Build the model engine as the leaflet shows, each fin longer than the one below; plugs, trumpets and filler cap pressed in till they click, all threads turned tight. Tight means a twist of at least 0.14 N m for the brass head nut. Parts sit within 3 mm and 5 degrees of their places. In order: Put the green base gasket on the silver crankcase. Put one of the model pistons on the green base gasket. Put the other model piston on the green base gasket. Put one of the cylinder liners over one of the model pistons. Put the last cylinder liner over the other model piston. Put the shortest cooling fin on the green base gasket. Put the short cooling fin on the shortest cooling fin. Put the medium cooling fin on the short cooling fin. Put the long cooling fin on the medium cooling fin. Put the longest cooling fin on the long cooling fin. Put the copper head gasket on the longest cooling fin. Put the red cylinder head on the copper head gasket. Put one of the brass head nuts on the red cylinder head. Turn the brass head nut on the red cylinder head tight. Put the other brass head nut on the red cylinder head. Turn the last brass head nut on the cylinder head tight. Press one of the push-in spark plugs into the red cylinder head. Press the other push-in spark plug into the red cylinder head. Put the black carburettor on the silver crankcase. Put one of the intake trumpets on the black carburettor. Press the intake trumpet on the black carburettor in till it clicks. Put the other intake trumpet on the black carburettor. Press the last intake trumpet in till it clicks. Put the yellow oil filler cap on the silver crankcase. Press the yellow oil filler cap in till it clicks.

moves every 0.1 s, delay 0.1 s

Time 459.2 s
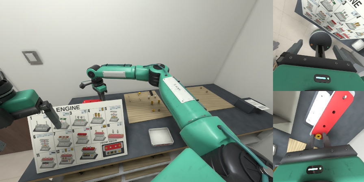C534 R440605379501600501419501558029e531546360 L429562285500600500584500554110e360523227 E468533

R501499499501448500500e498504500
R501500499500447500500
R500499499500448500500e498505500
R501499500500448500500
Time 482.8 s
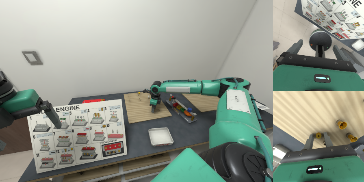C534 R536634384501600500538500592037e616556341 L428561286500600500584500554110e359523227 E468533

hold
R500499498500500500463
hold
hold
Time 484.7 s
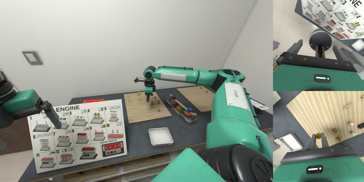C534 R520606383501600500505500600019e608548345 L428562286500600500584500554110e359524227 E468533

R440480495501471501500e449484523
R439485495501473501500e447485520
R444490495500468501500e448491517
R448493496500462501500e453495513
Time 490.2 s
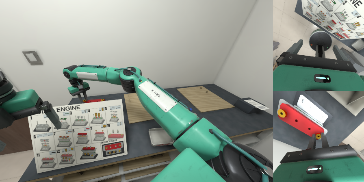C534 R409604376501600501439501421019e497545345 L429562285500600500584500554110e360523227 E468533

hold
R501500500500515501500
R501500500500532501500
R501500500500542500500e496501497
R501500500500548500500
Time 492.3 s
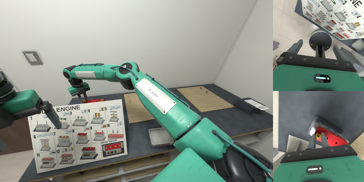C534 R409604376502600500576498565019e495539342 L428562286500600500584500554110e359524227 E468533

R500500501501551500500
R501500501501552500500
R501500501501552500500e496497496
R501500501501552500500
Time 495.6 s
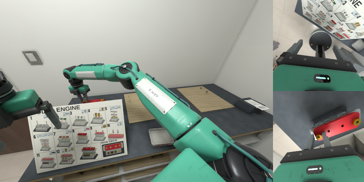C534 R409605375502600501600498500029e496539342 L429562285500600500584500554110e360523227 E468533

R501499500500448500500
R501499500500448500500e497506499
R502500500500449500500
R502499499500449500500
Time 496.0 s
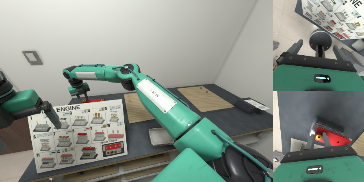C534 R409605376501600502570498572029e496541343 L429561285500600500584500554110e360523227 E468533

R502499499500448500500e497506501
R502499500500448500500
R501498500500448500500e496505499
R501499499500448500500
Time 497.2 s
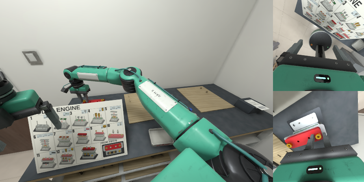C534 R409605376501600501400501506029e497546345 L429562285500600500584500554110e360523227 E468533

R502499499500450500500
R502498499500455500500
R502499499500463501500e498503500
R501499499500478501500
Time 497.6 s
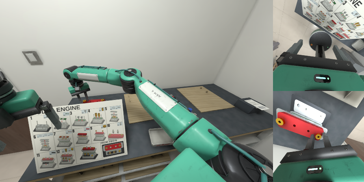C534 R409605375501600501430501429029e497547345 L429562285500600500584500554110e360523227 E468533

hold
hold
R502499500500501500470
hold
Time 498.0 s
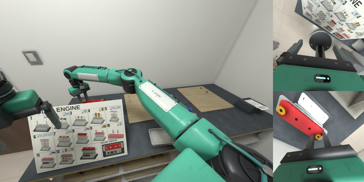C534 R409605375500600501445501417029e498547345 L429562285500600500584500554110e360523227 E468533

R502499499500500500500
hold
R502499499500502500500
R502499499500516500500
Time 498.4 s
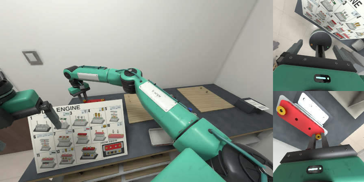C534 R409605375501600501444501417019e498547345 L429562285500600500584500554110e360523227 E468533

R502499499500531500500
R502499499500542500500e496498497
R501499499500549500500
R501499499500552500500
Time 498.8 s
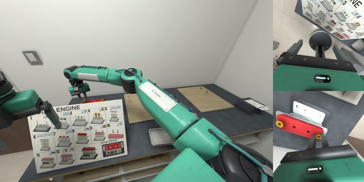C534 R409605375501600501415501447019e498546345 L429562285500600500584500554110e360523227 E468533

R501499499500552500500e496500497
R501499499500552500500
R501499499501552500500
R501499499501552500500e495497496
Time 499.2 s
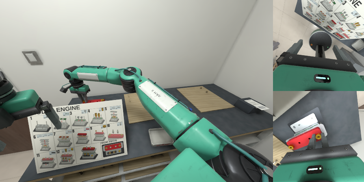C534 R409605375501600501403500524019e497545345 L429562285500600500584500554110e360523227 E468533

R501499499500553500500
R501499499500553500500
R500499499500552500500e495500496
R500499499501552500500
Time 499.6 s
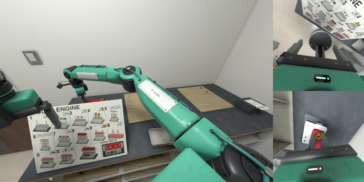C534 R409605376501600501450500586019e497544344 L429561285500600500584500554110e360523227 E468533

R500499500501553500500e495498495
R500499500501552501500
R500499500501552501500
R500499500501552501500e495499497
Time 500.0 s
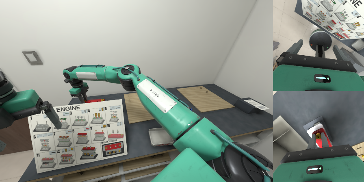C534 R409605375502600501527498596019e496542344 L429562285500600500584500554110e359523227 E468533

R500499500501552501500
R500499500501553500500e495498495
R500499500500553500500
R501499500501552500500
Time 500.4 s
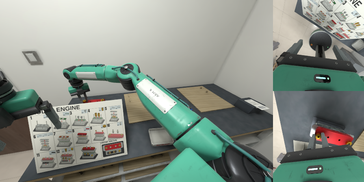C534 R409605375502600501588498547019e495540342 L428561285500600500584500554110e359523227 E468533

R501499500501552500500e496499497
R501499500501552500500
R501499500501552500500e495498496
R501499500501553500500
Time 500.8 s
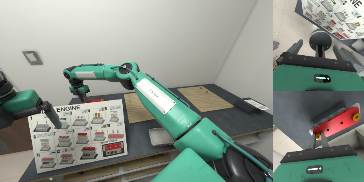C534 R409605375502600500595498469019e495539342 L429562285500600500584500554110e360523227 E468533

R501499500501553500500e496499496
R501499500501552500500
R501499500501551500500e496497495
R501499500500546501500
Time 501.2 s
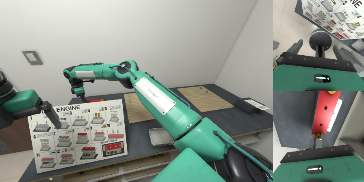C534 R409605375502600500544500410019e495537341 L429562285500600500584500554110e360523227 E468533

R502499500500537501500
R502499500501522500500
hold
hold
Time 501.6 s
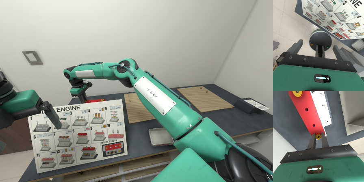C534 R409605375501600500491500400019e495535340 L429562285500600500584500554110e360523227 E468533

hold
R502499499500500500510
hold
hold
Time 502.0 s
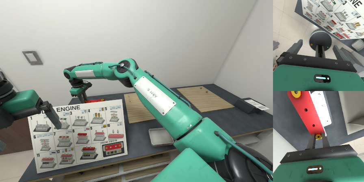C534 R409605375501600500490500401023e495535340 L429562285500600500584500554110e360523227 E468533

hold
R501499500500491500500
R501499500500476500500e496504497
R502499499500463500500
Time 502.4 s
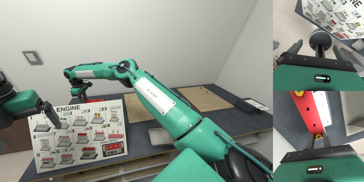C534 R409605376501600500500500400029e494536340 L429562285500600500584500554110e360523227 E468533

R502498499500454500500
R502499499500449500500
R502499500500448500500e498508501
R502499500500448500500
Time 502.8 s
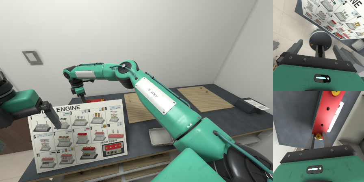C534 R409605375502600501566500425029e495537341 L429562285500600500584500554110e360523227 E468533

R501499499499447500500e498508499
R502500499499447500500
R501499499500448500500
R502499500500448500500e498506500
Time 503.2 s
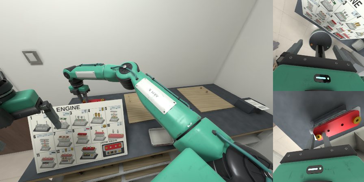C534 R409605375502600500599498486029e495539342 L429561285500600500584500554110e360523227 E468533

R502499499500447500500
R501498499500448500500
R502499499500448500500e498506500
R502499500500448500500
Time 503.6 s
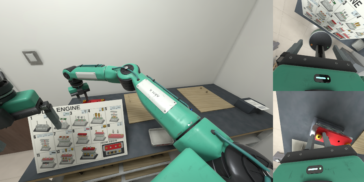C534 R409605375502600501573498569029e496541343 L429562285500600500584500554110e360523227 E468533

R502499500500448500500e498506500
R502499500500448500500
R501499499500447500500e497506500
R501499499500448500500
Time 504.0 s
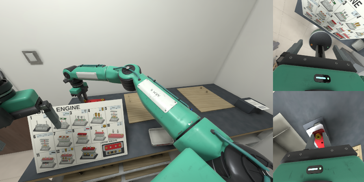C534 R409605376501600502501498600029e497542344 L429561285500600500584500554110e360523227 E468533

R501499499500448500500
R502499500500447500500e497505500
R502499499500447500500
R501498499500448500500
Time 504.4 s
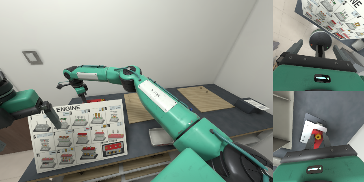C534 R409605376501600502428499569029e497544344 L429562285500600500584500554110e360523227 E468533

R501500499500448500500e496507499
R501499500500448500500
R502499500500448500500e497504499
R502499499500448500500
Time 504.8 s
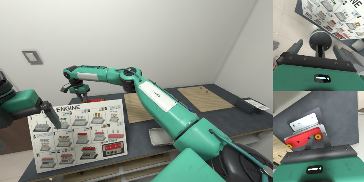C534 R409605375501600501400501497029e497546345 L429561285500600500584500554110e360523227 E468533

R502499499500447500500
R502499499500451500500e497505499
R501499500500458500500
R501498500500470500500
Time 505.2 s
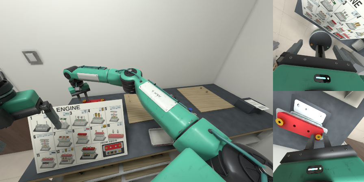C534 R409605375501600501430501429029e498547345 L429562285500600500584500554110e360523227 E468533

hold
R502499499500497501500
hold
R502499500500500500470
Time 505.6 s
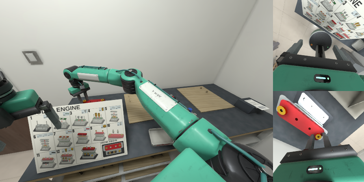C534 R409605375500600501445501416029e498548345 L429562285500600500584500554110e360523227 E468533

hold
R501499499
hold
R501499499500509500500
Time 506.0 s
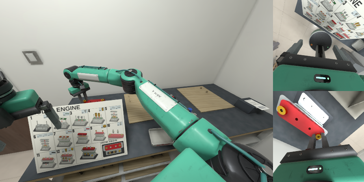C534 R409605375501600501445501416020e498548345 L429562285500600500584500554110e360523227 E468533

R501499499500524500500e496497496
R501499499500537500500
R501499499500546500500
R501499499500550500500
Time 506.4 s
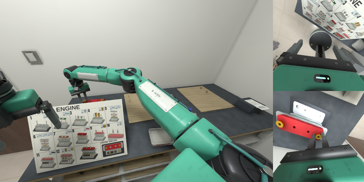C534 R409605375501600501415501447020e497546345 L429561285500600500584500554110e360523227 E468533

R501499499500552500500e497498497
R501499499501553500500
R501499499501552500500
R501499499500552500500e496498496
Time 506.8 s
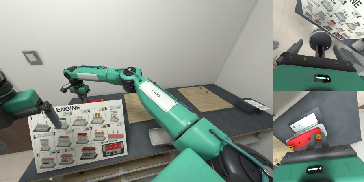C534 R409605375501600501403500523020e497545345 L429562285500600500584500554110e360523227 E468533

R501499499500553501500
R501499499500552500500
R501499499500552500500e495499496
R500499500500552500500
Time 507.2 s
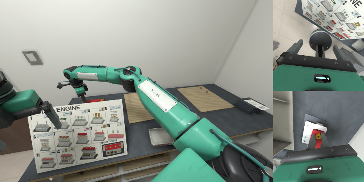C534 R409605375501600501449500586020e497544344 L429562285500600500584500554110e360523227 E468533

R500499500501553500500
R500499500501553501500e496498497
R500499500501552501500
R500499500501552501500
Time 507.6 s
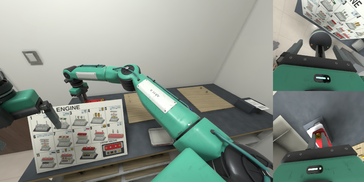C534 R409605375502600501527499596020e496542343 L428561285500600500584500554110e359523227 E468533

R500499500501552500500e496500496
R501499500501553500500
R501499500501553500500e496497496
R501499500501553500500
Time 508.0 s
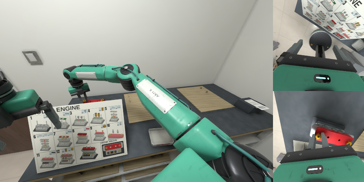C534 R409605375502600501588498547020e496541343 L429562285500600500584500554110e360523227 E468533

R501499500501552500500
R501499500501552500500e496499496
R501499500501552500500
R501499500501553500500e496498496
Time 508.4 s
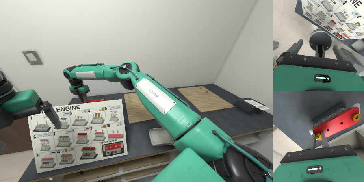C534 R409605375502600500595498470020e495539342 L429561285500600500584500554110e360523227 E468533

R501499500501553500500
R501499500501552500500
R501499500500552500500e496498495
R501499500501548501500
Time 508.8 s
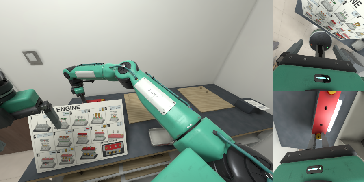C534 R409605375501600500544499410020e495538341 L429562285500600500584500554110e360523227 E468533

R501499500501542500500
R501499500500530500500
R501499499500514500500
hold
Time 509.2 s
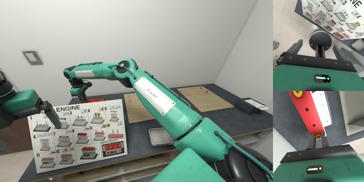C534 R409605375501600500491500400020e494536340 L429562285500600500584500554110e360523227 E468533

hold
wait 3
R501499499500499500510
R501499499500499500509
hold
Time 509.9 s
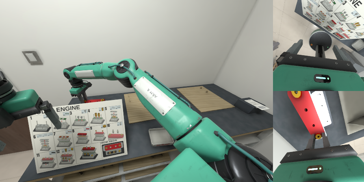C534 R408605375501600500490500401030e494536340 L429562285500600500584500554110e360523227 E468533

R502499500
R502499500500491501500
R502499499500477501500e499503500
R502499499500463500500
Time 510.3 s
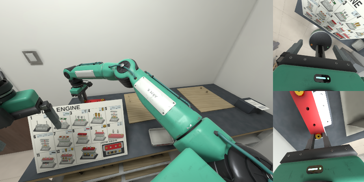C534 R409605375501600500501500400029e494536340 L429562285500600500584500554110e360523227 E468533

R502498499500453500500
R502499500500449500500e498508501
R502499500500448500500
R502499499500448500500
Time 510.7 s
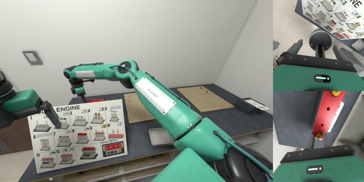C534 R409605375501600500566499425029e495537341 L429562285500600500584500554110e360523227 E468533

R502499499500448500500e498506500
R501499499500448500500
R501499499500448500500
R502500500499447500500e498508500
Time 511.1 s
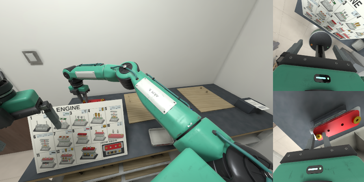C534 R409605375502600501600498495029e495539342 L429562285500600500584500554110e360523227 E468533

R502499500500447500500
R502498499500448500500
R502499499500448500500e498508501
R502499500500448500500
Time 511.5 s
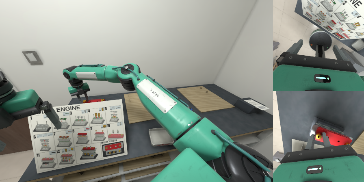C534 R409605375502600501572498569029e496541343 L429562285500600500584500554110e360523227 E468533

R501499500500448500500e497505499
R501499499500448500500
R501498499500448500500
R502499499500447500500e497505500
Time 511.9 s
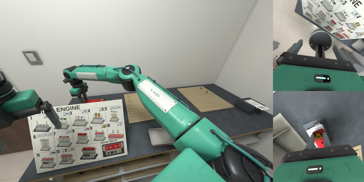C534 R409605375501600502501498600029e497543344 L429562285500600500584500554110e360523227 E468533

R502500500500447500500
R501499499500447500500
R501499499500448500500e497505499
R502499500500448500500
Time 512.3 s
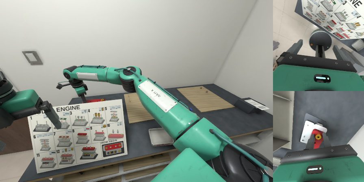C534 R409605375501600501428500569029e497544344 L429562285500600500584500554110e360523227 E468533

R502498499500448500500
R502499499500448500500e498504499
R501499500500447500500
R501499500500447500500
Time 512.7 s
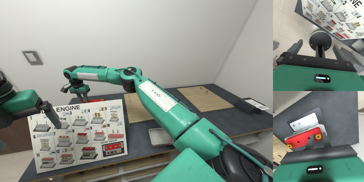C534 R409605375501600501400501496029e498545345 L429561285500600500584500554110e360523227 E468533

R502500499500448500500e498504499
R502500499500452500500
R502498499500458500500
R502499499500470500500
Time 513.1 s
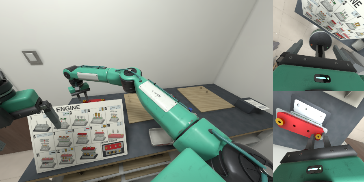C534 R409605375501600501430501429029e497546345 L429561285500600500584500554110e360523227 E468533

R501499500500486501500
hold
hold
R502499499500501500471
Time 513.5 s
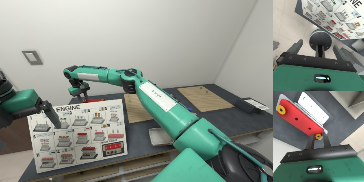C534 R409605375500600501445501416029e498547345 L429561285500600500584500554110e360523227 E468533

hold
R502499499500500500500
hold
R502499499500508500500
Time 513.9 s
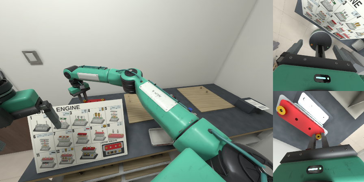C534 R409605375500600501445501416019e498547345 L429561285500600500584500554110e360523227 E468533

R502499499500523500500e495500498
R501499499500537500500
R501499499500547500500e495498496
R501499499500551500500
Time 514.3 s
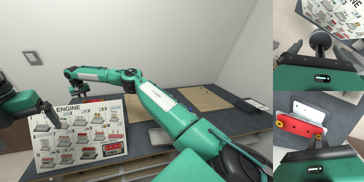C534 R409605375500600501416501446019e498547345 L429562285500600500584500554110e360523227 E468533

R501499499500552500500
R501499499500552500500e496500497
R501499499500552500500
R501499499500553500500e496498496
